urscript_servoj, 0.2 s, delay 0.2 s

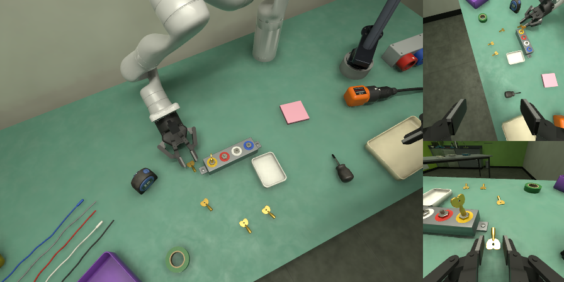R joints -9 70 39 99 83 -94 -19, 593 -368 22, 45 74 -50, 85 -52 0, 32. L joints 14 14 -5 96 -16 53 44, 507 109 309, 23 -33 -92, -81 -58 0, 85. Camera 814 -117 728, -38 -26 -89, -47 88 -6
servoj([-0.1629, 1.2256, 0.6852, 1.7344, 1.4432, -1.6472, -0.3379]) # right
rq_move(159) # right
servoj([0.2357, 0.2370, -0.0899, 1.6696, -0.2749, 0.9173, 0.7599]) # left
rq_move(0) # left

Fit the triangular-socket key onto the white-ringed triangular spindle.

rq_move(183) # right
